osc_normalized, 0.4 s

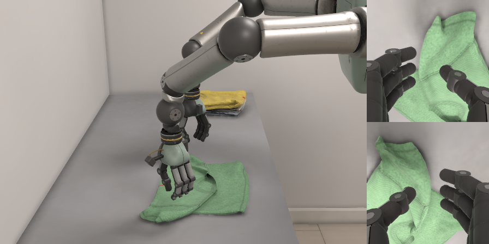R 589 -259 94, -2 1 -100, -77 -63 1, 31, tips 0 -25 145, 23 24 147, 0 24 147, -23 24 147. L 601 158 98, -1 -1 -100, 75 -66 0, 31, tips 0 25 145, 23 -24 147, 0 -24 147, -23 -24 147. Base. Camera 398 1457 763, 12 -93 -33, -99 -12 -3

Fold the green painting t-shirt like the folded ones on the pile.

[-0.030, 0.008, -0.011, -0.017, 0.007, 0.049, 0.49, 0.000, 0.000, 0.000, 0.000, 0.000, 0.000, 0.000, 0.000, 0.000, 0.000, 0.000, 0.000, -0.030, -0.006, -0.001, 0.011, 0.001, -0.029, 0.51, 0.000, 0.000, 0.000, 0.000, 0.000, 0.000, 0.000, 0.000, 0.000, 0.000, 0.000, 0.000, 0.000, 0.000, 0.000]
